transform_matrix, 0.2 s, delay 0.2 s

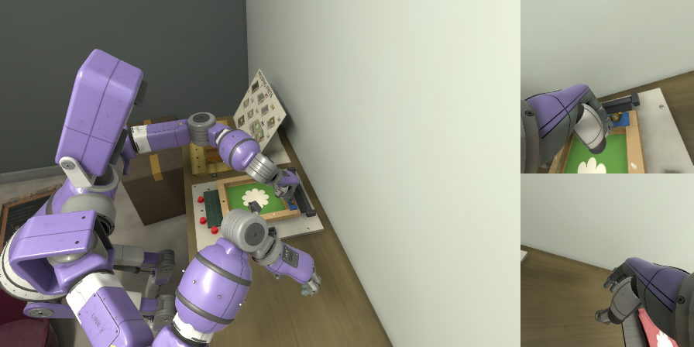R 551 -327 192, 0 0 -100, 91 -41 0, 46, tips 15 17 125, 21 77 126, 4 77 126, -13 77 122. L 646 -3 78, 0 -1 -100, -91 -41 0, 0, tips 21 -44 80, 18 -47 124, 6 -44 74, -10 -40 66. Base. Camera 412 -584 822, 16 69 -71, 97 -23 0
right matrix: 0.413 0.911 -0.003 0.551 0.911 -0.413 0.002 -0.327 0.001 -0.004 -1.000 0.192; gripper: 0.046; thumb: 0.015 0.017 0.125; index: 0.021 0.077 0.126; middle: 0.004 0.077 0.126; ring: -0.013 0.077 0.122
left matrix: 0.413 -0.911 0.003 0.646 -0.910 -0.413 -0.007 -0.003 0.008 0.001 -1.000 0.078; gripper: 0.000; thumb: 0.021 -0.044 0.080; index: 0.018 -0.047 0.124; middle: 0.006 -0.044 0.074; ring: -0.010 -0.040 0.066
base: 0.000 0.000 0.000

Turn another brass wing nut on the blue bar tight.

right matrix: 0.413 0.911 -0.003 0.551 0.911 -0.413 0.001 -0.327 0.000 -0.003 -1.000 0.192; thumb: 0.015 0.016 0.125; middle: 0.004 0.078 0.126; ring: -0.013 0.076 0.122
left matrix: 0.253 -0.968 0.001 0.673 -0.968 -0.253 -0.006 0.002 0.006 0.001 -1.000 0.073; index: 0.017 -0.048 0.125; middle: 0.006 -0.044 0.075
